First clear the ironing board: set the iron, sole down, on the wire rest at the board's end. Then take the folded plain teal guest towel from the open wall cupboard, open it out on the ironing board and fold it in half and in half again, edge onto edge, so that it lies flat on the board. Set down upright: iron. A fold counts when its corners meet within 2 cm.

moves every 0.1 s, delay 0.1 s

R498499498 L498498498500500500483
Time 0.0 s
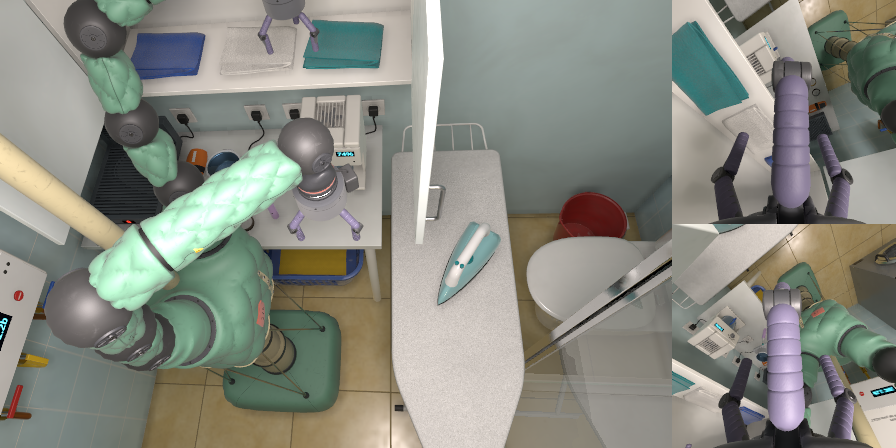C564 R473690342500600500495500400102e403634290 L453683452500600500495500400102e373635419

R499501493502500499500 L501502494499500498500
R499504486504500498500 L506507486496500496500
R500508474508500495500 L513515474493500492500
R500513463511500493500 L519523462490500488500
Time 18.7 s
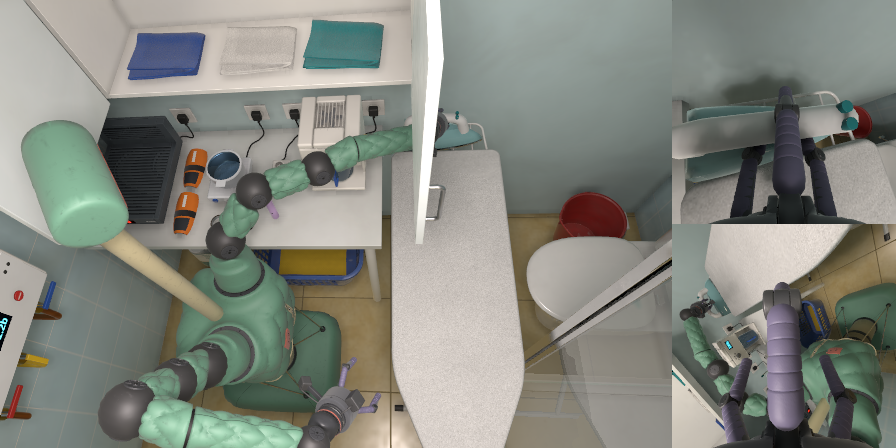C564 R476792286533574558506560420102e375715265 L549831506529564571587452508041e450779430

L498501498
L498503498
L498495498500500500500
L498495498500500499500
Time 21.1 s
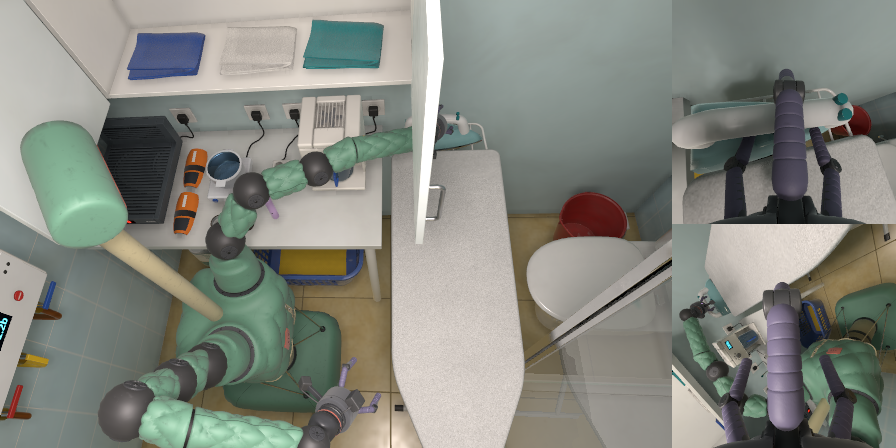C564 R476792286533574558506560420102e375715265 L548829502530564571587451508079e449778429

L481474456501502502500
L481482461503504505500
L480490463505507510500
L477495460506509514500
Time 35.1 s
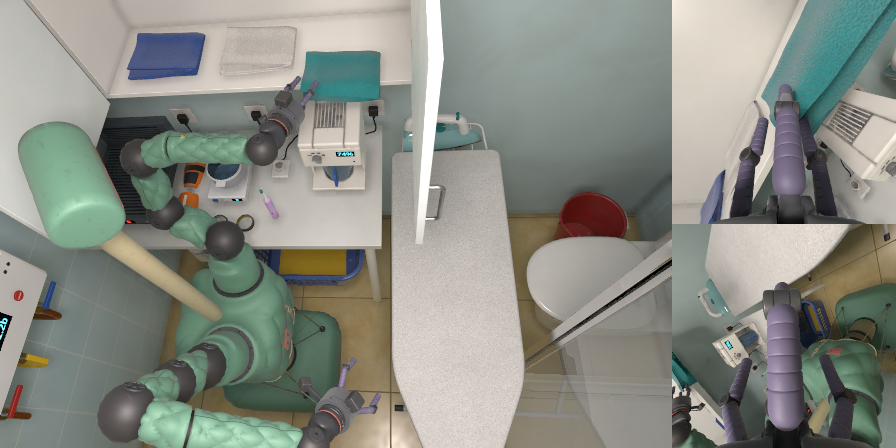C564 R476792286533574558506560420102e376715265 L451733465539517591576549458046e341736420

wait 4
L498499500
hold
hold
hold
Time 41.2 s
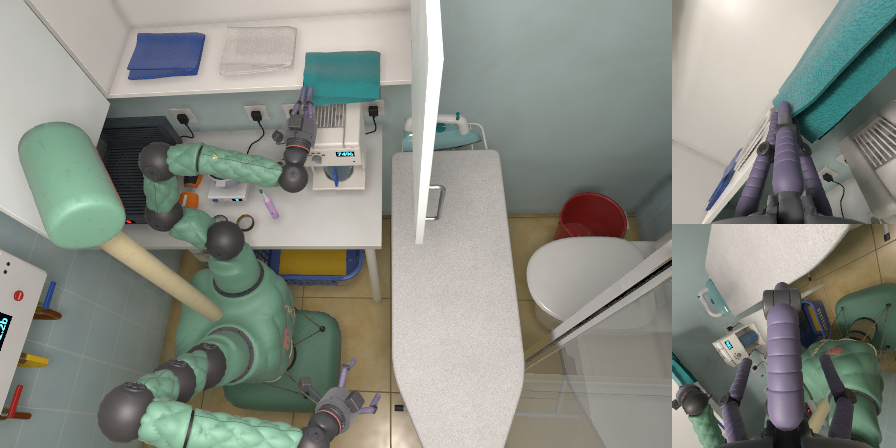C564 R476792286533574558506560420102e376715265 L450737464515482597587549495006e355735416

hold
hold
hold
hold
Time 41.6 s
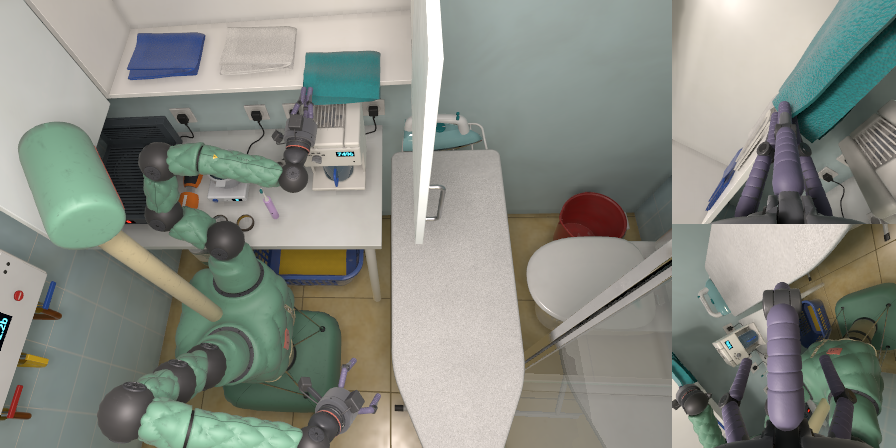C564 R476792285533574558506560420102e376715265 L450737464515482597587549495006e355735416

R499499505502501501468 L502488499501501503500
R499498510505502502500 L505476499502501506500
R499499518508503503500 L509460498503502509500
R499499523510504503500 L512449498504502512500
R498499526512505504500 L514442497505503514500
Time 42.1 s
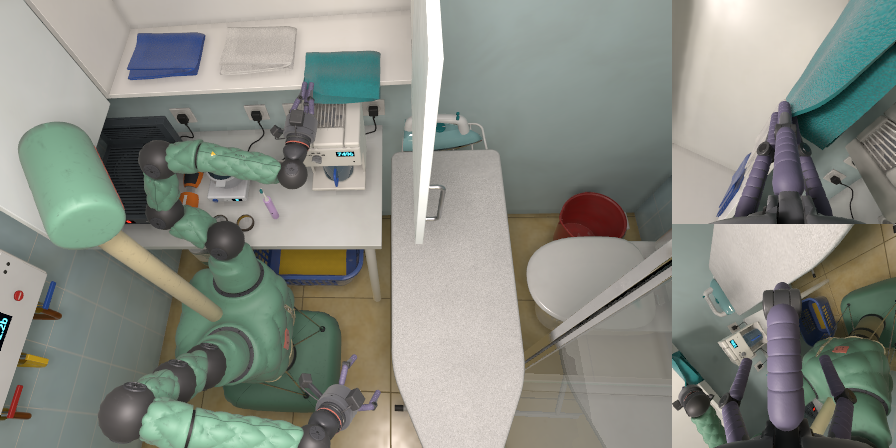C564 R476792289533572561503564423100e376715265 L452730463518482597584554495006e356734417

R498498527513505504500 L515439497505503515500
R498498527514505504500 L515438497506504515500
R499498528514505504500 L516437496506504515500
R499498530515506505500 L516438494507504517500
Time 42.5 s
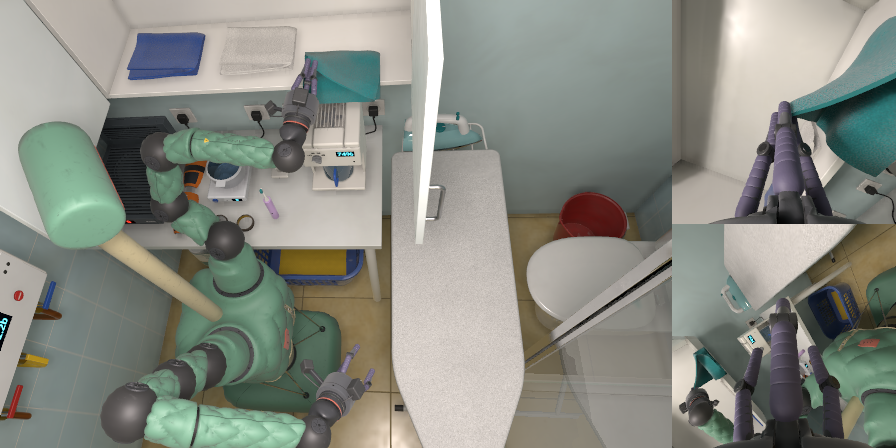C564 R476792300533562571494576436070e378716265 L459706462525481595571571496006e359730421

R499498531515507506500 L517440492507504518500
R498498532516507506500 L518446488507504518500
R499498532516506505500 L519452483506503517500
R499498532516506505500 L520461476506503515500
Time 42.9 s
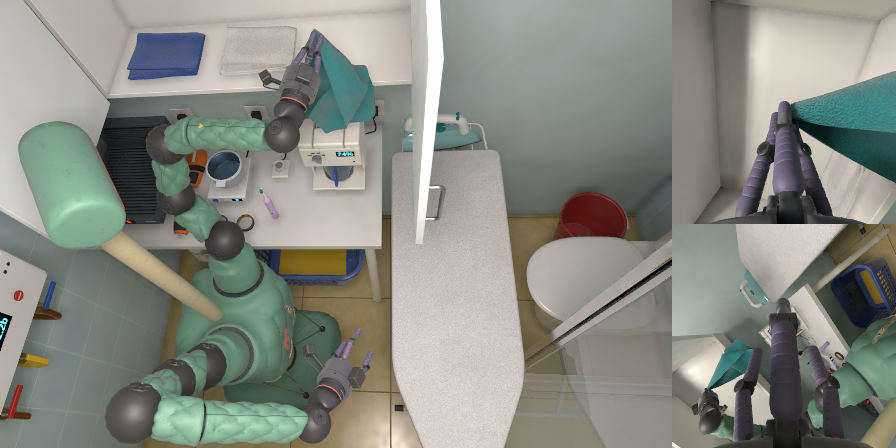C564 R476792310535552578485585450070e379716264 L465688460533481592556583498006e364727422

R499498532515506505500 L521469469506503513500
R499498532515506505500 L521481463505503511500
R499498531514506504500 L520490460505502511500
R499498530515506505500 L519498458504502511500
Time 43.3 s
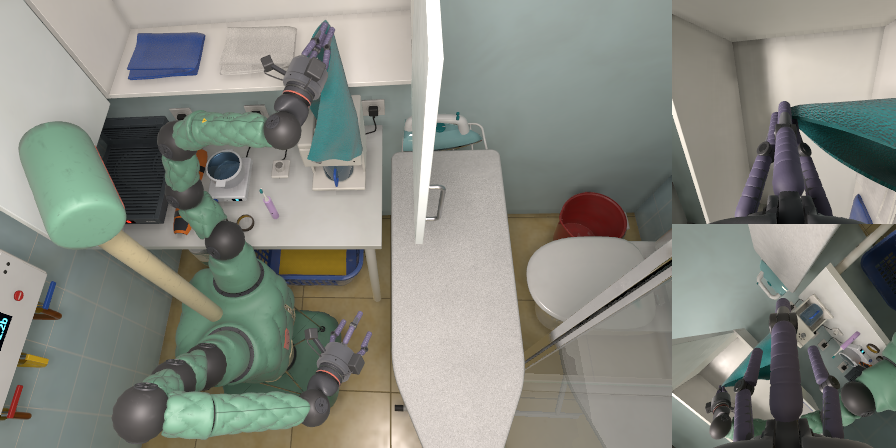C564 R476792322538539584476592468070e383716264 L473677449540481590540592501006e374723421

R498498530515506505500 L519503458504502511500
R499498530515506505500 L518508458504502511500
R499498529514506504500 L517512459504502512500
R499499529514506504500 L516516460504503512500
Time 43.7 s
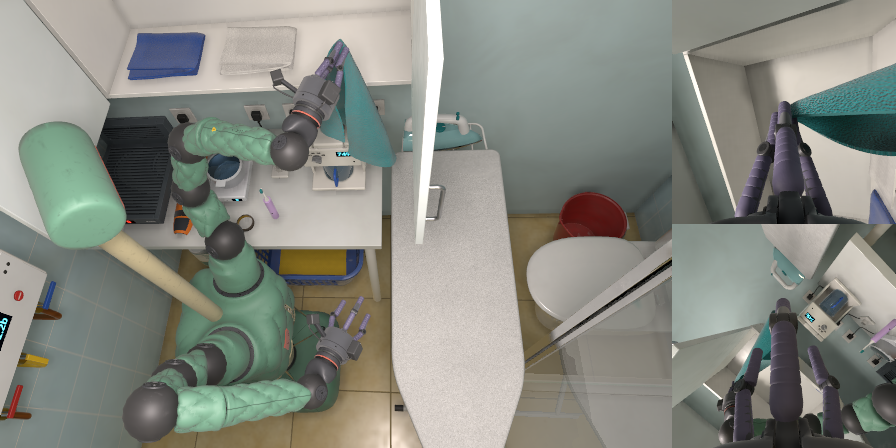C564 R477792333543526587468594488070e387717265 L480678434544483588527596505006e382721417

R499498528514505504500 L516519461504503512500
R498499527514505505500e517508508 L515522462504502512500
R499498526513505505500 L515524462504502512500
R499498526513506504500 L513524463504502511500
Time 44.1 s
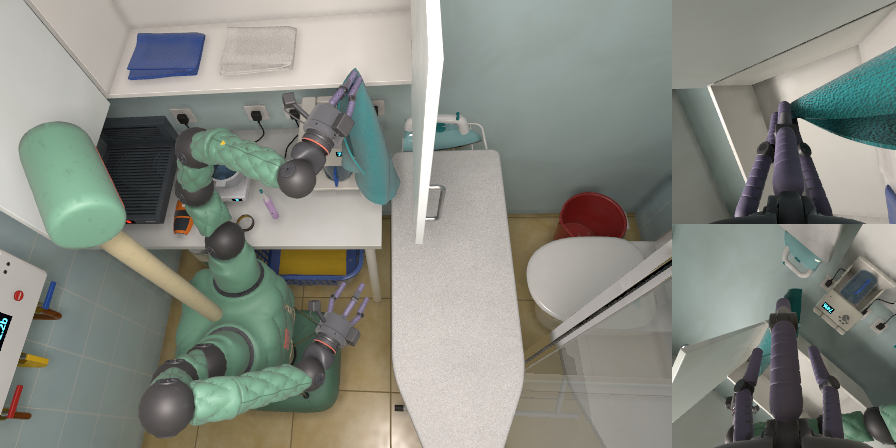C564 R477792343548513587463593506070e394718267 L487685420549486586512599509006e387721413

R499498525512505504500 L512523465504502511500
R499499521511504504500 L511520470503502510500
R499498516508503503500 L509515477503501508500
R499498509505502501500 L504508487
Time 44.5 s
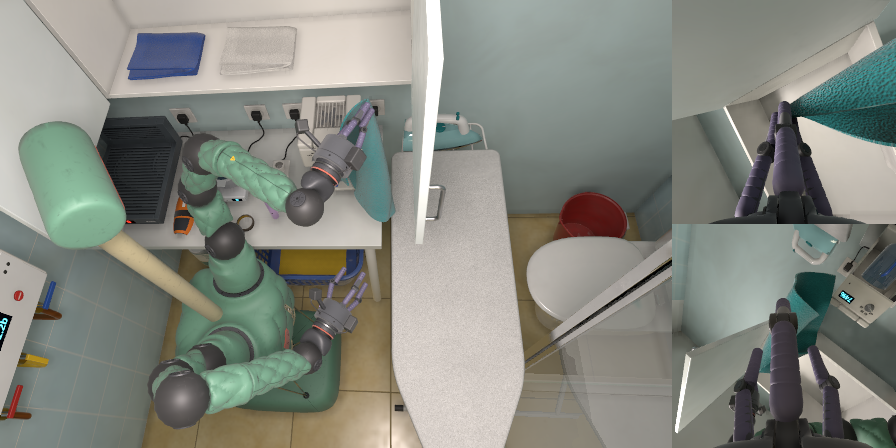C564 R477791352552503585458588522070e399721271 L492694407553489584499599514006e392721408

L500503494
L498499499500501500500
hold
hold
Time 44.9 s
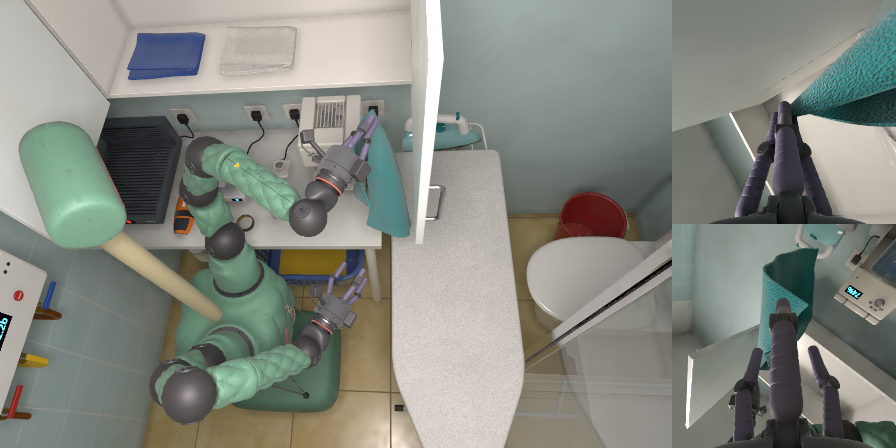C564 R477791355554500584458587527070e401721272 L493696404554490583496599515006e393721406

hold
hold
hold
hold
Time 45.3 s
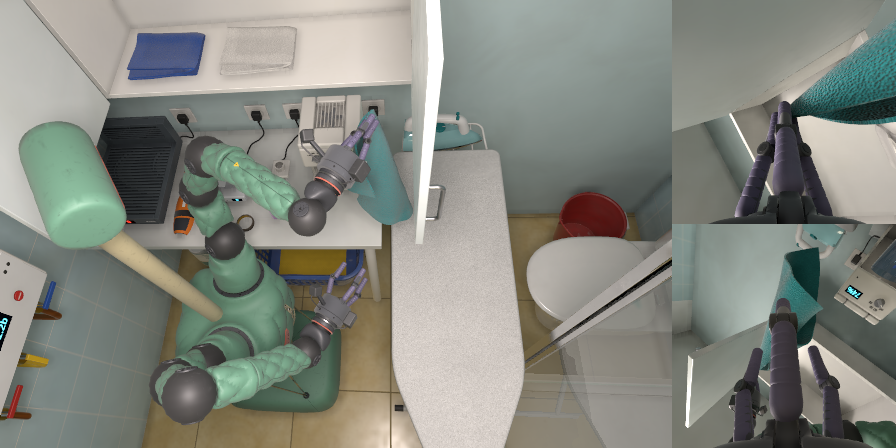C564 R477791354554500584458587527070e402721272 L493696404555490583496599515006e393721406

hold
hold
hold
hold
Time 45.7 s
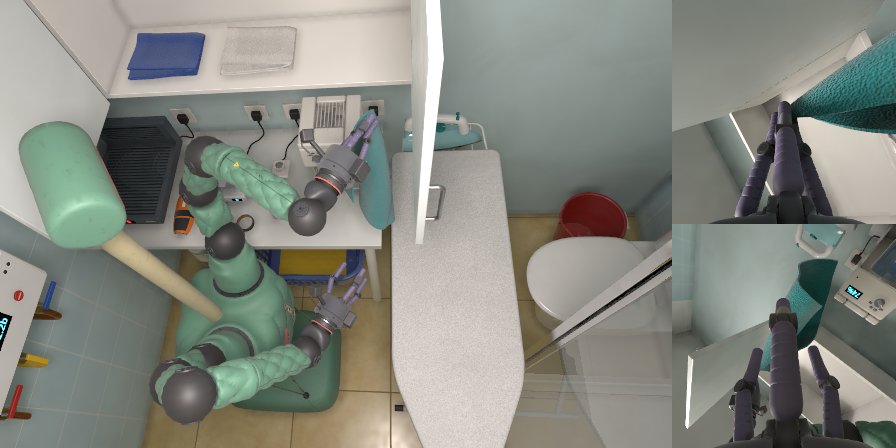C564 R477791354554500584458587527070e402721272 L493696404555490583496599515006e393721406

hold
hold
hold
hold
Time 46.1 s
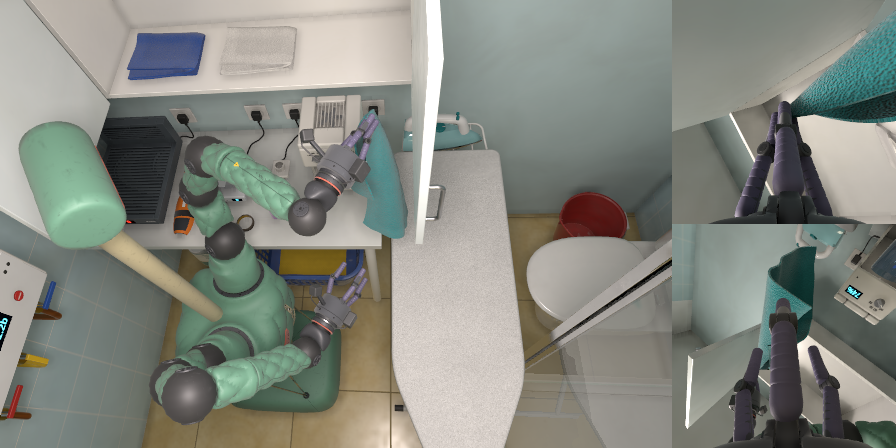C564 R477791354554500584458587527070e402721272 L493696404555490583496599515006e393721406

hold
hold
hold
hold
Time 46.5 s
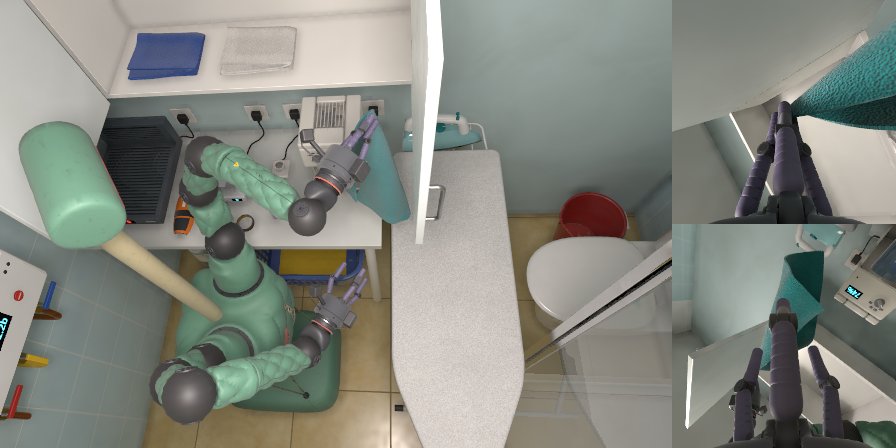C564 R477791354554500584458587527070e402721272 L493696404555490583496599515006e393721406

hold
hold
hold
hold
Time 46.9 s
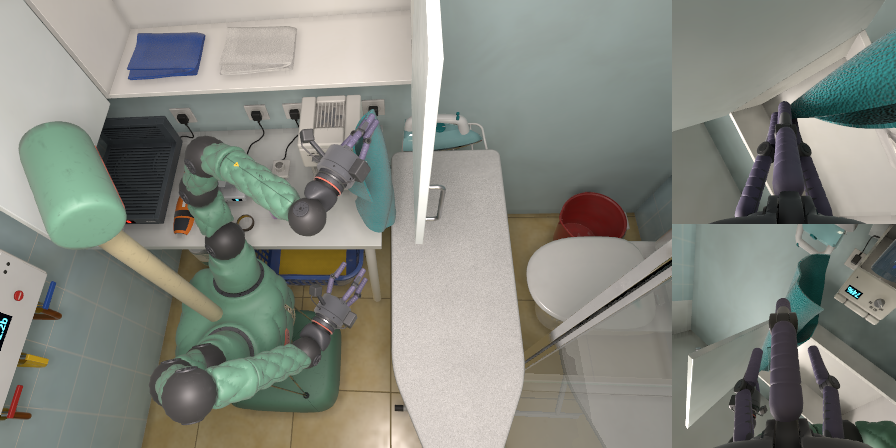C564 R477791354554500584458587527070e402721272 L493696404555490583496599515006e393721406

hold
hold
hold
hold
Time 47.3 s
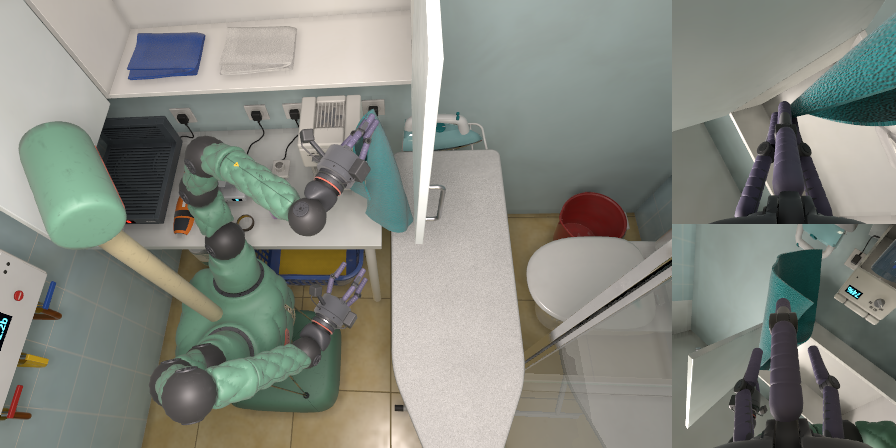C564 R477791354554500584458587527070e402721272 L493696404555490583496599515006e393721406

hold
hold
hold
hold
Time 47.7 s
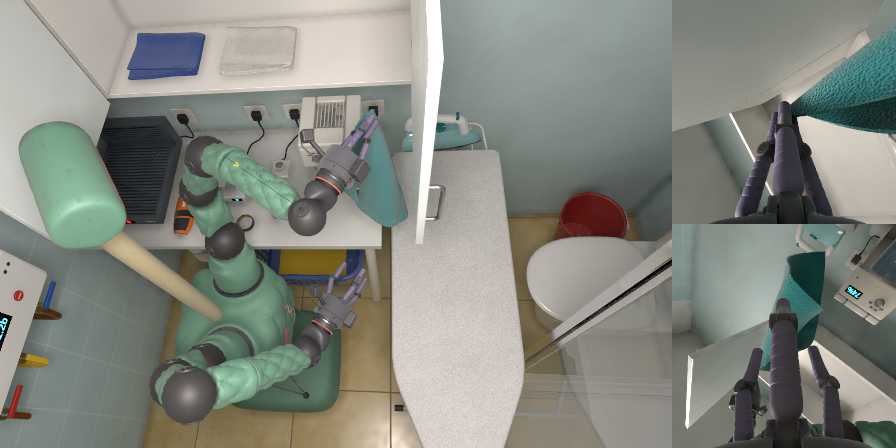C564 R477791354554500584458587527070e402721272 L493696404555490583496599515006e393721406

hold
hold
hold
hold
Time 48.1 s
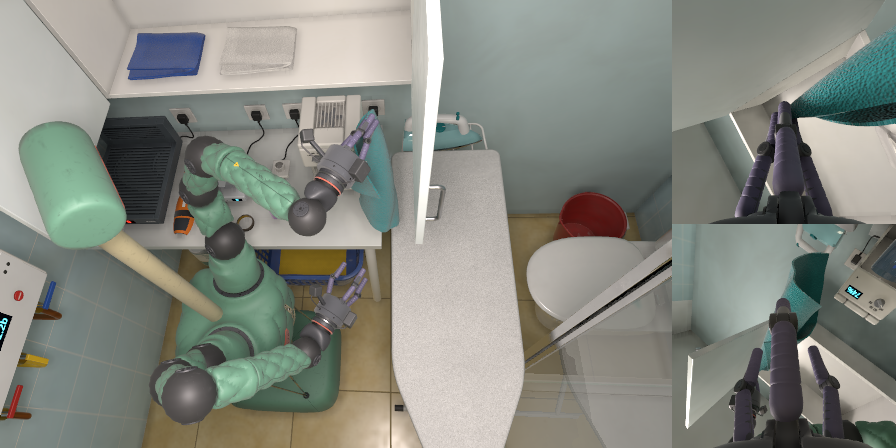C564 R477791354554500584458587527070e402721272 L493696404555490583496599515006e393721406

hold
hold
hold
hold
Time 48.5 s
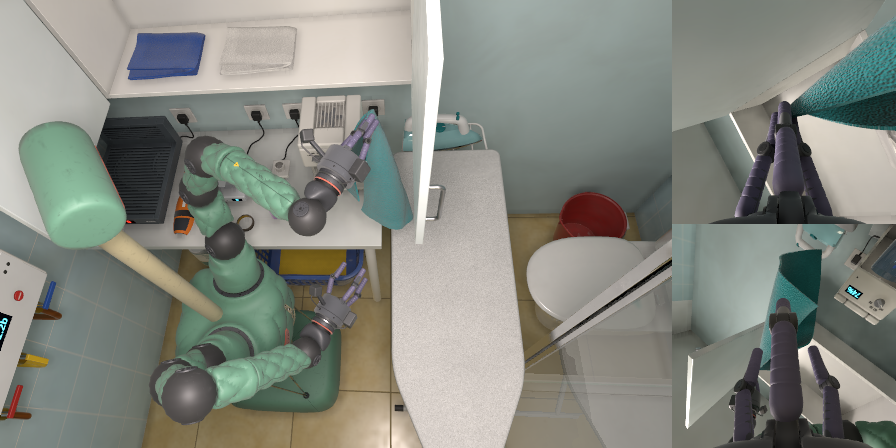C564 R477791354554500584458587527070e402721272 L493696404555490583496599515006e393721406

hold
hold
hold
hold
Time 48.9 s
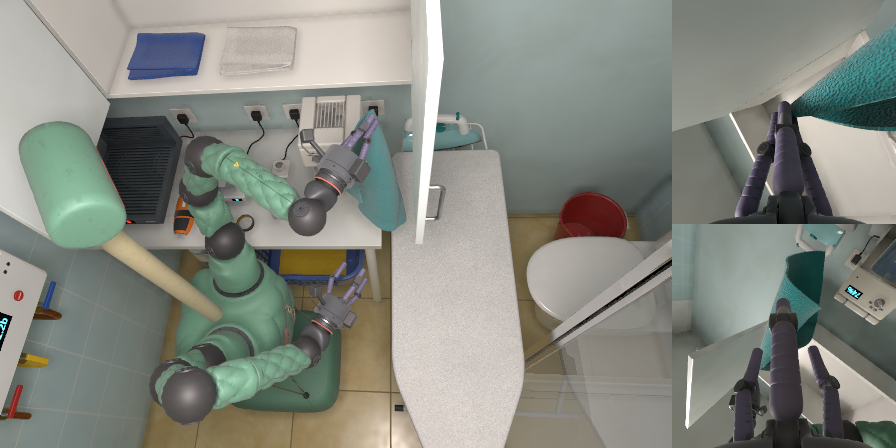C564 R477791354554500584458587527070e402721272 L493696404555490583496599515006e393721406

hold
hold
hold
hold
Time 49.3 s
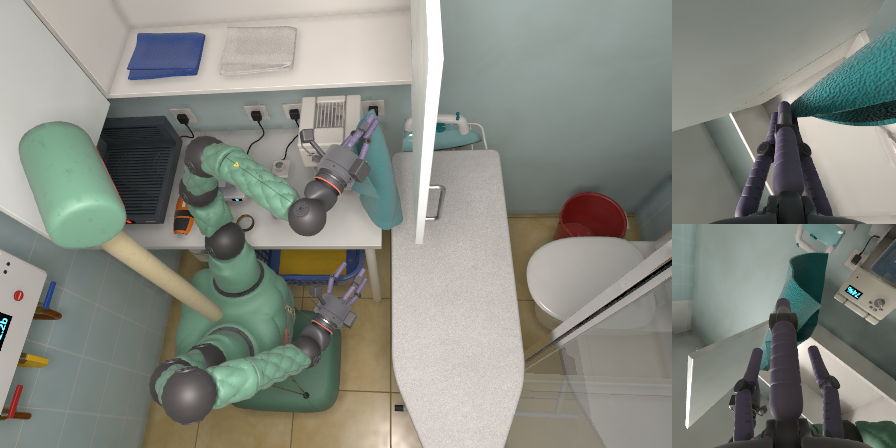C564 R477791354554500584458587527070e402721272 L493696404555490583496599515006e393721406

hold
hold
hold
hold
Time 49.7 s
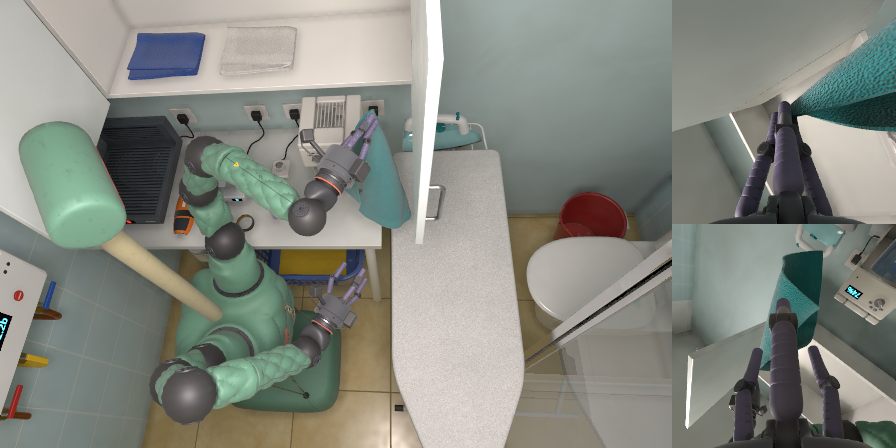C564 R477791354554500584458587527070e402721272 L493696404555490583496599515006e393721406

hold
hold
hold
hold
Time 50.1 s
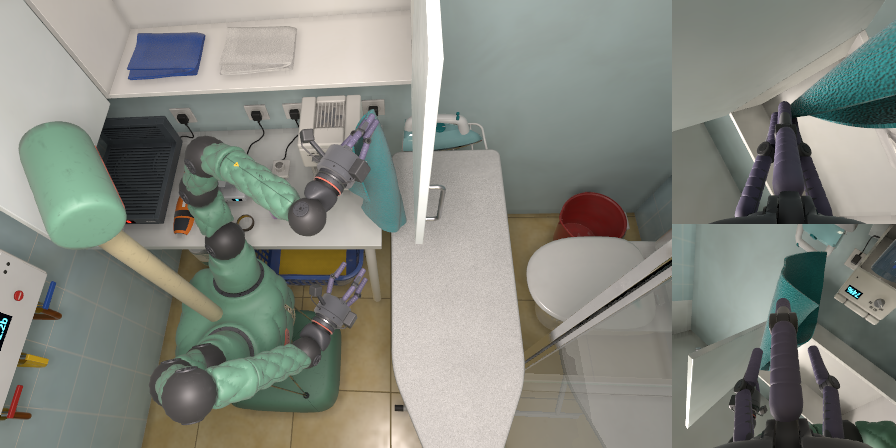C564 R477791354554500584458587527070e402721272 L493696404555490583496599515006e393721406

hold
hold
hold
hold
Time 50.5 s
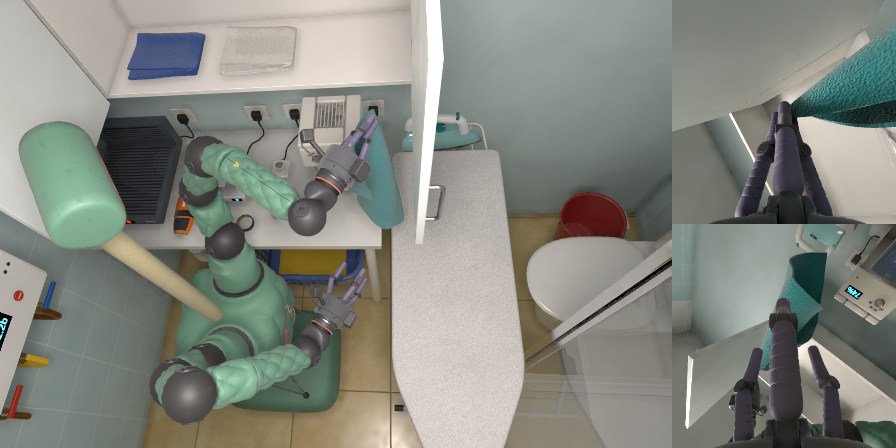C564 R477791354554500584458587527070e402721272 L493696404555490583496599515006e393721406

hold
hold
hold
hold
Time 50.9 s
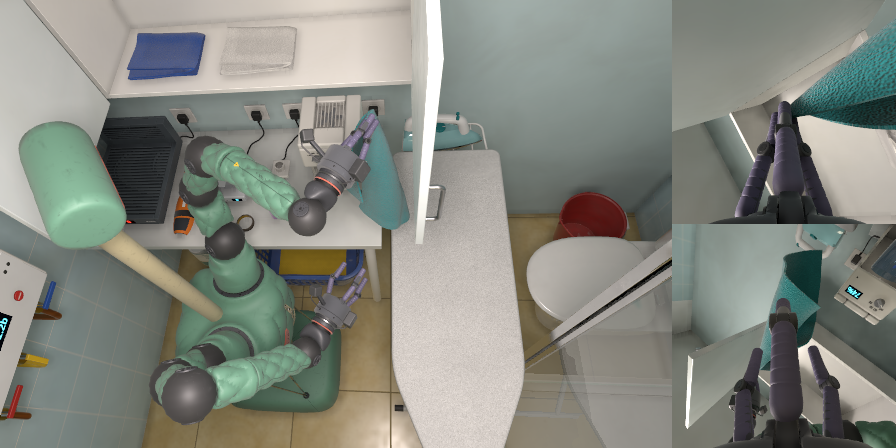C564 R477791354554500584458587527070e402721272 L493696404555490583496599515006e393721406

hold
hold
hold
hold
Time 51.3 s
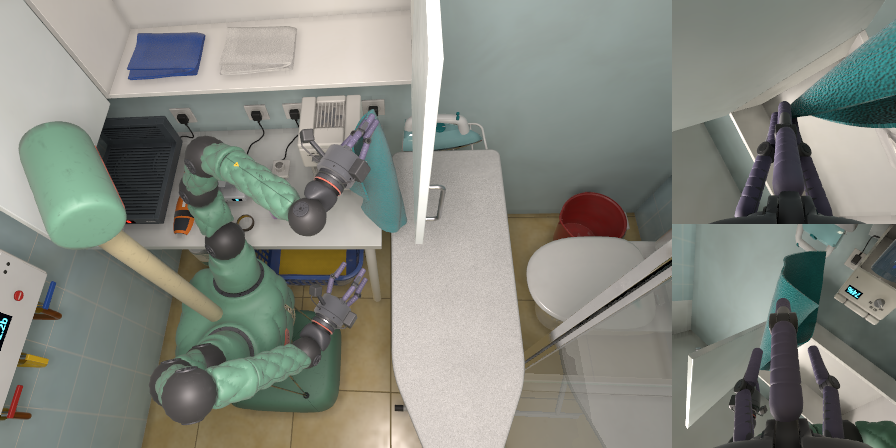C564 R477791354554500584458587527070e402721272 L493696404555490583496599515006e393721406

hold
hold
hold
hold
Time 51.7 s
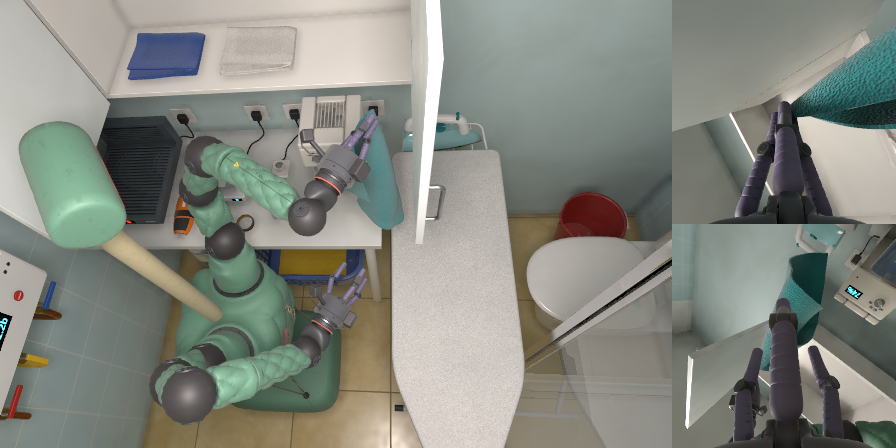C564 R477791354554500584458587527070e402721272 L493696404555490583496599515006e393721406

hold
hold
hold
hold
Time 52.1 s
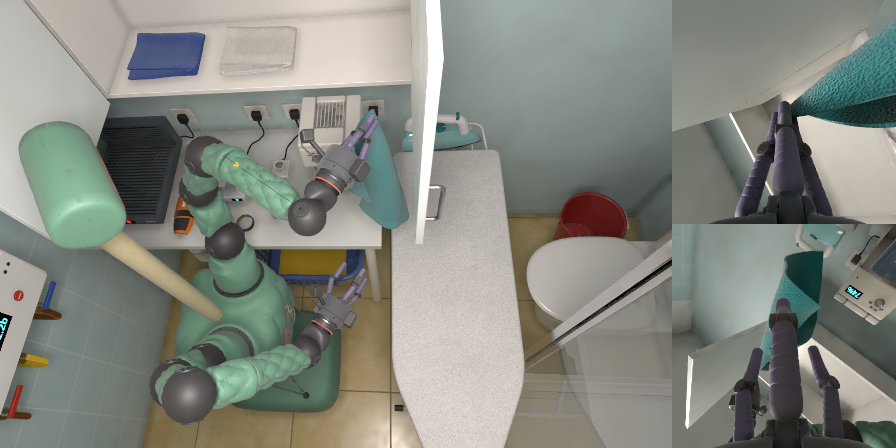C564 R477791354554500584458587527070e402721272 L493696404555490583496599515006e393721406

hold
hold
hold
hold
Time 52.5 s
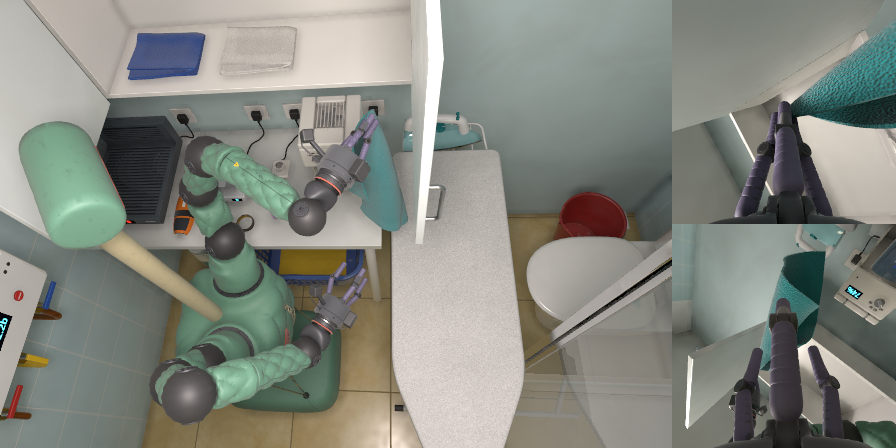C564 R477791354554500584458587527070e402721272 L493696404555490583496599515006e393721406

hold
hold
hold
hold
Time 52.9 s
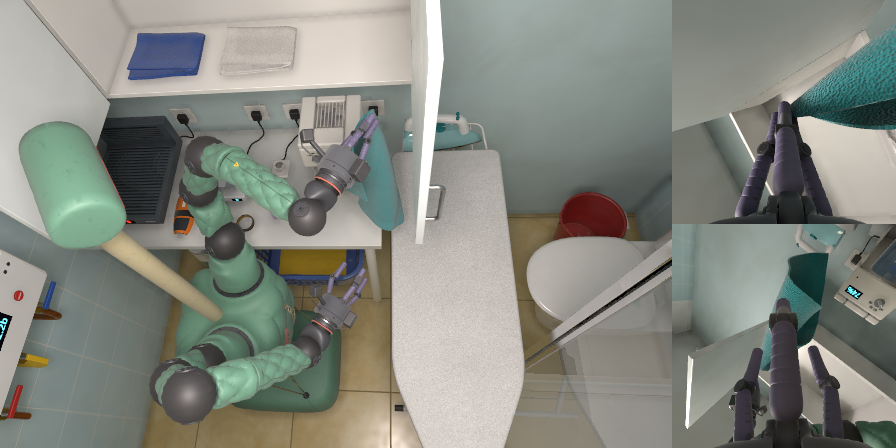C564 R477791354554500584458587527070e402721272 L493696404555490583496599515006e393721406

hold
hold
hold
hold
